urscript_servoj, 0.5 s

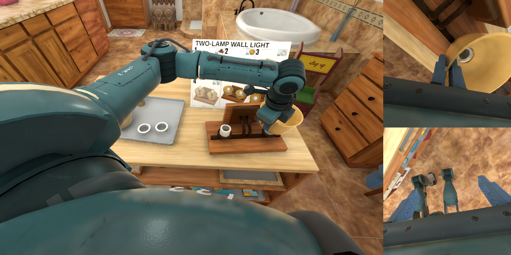R joints 109 52 -85 124 -69 99 -105, 340 -181 283, 0 0 -100, 0 -100 0, 110. L joints 83 24 -88 92 71 -81 146, 523 53 129, 26 -6 -96, 94 -23 26, 8. Torso joints 350. Base. Head 38 49. Camera 91 48 515, 52 40 -75, 61 -79 0
servoj([1.9082, 0.9051, -1.4881, 2.1720, -1.1979, 1.7334, -1.8345]) # right
rq_move(0) # right
servoj([1.4566, 0.4176, -1.5315, 1.6101, 1.2443, -1.4173, 2.5416]) # left
rq_move(236) # left
set_torso([0.350])
set_base([0.000, 0.000, 0.0000])
set_head([0.6560, 0.8536])

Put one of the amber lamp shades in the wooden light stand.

servoj([1.9068, 0.9057, -1.4893, 2.1740, -1.2000, 1.7316, -1.8339]) # right
servoj([1.4451, 0.4178, -1.5577, 1.6081, 1.2267, -1.3847, 2.5503]) # left
rq_move(255) # left
set_torso([0.351])
set_base([0.000, 0.000, 0.0001])
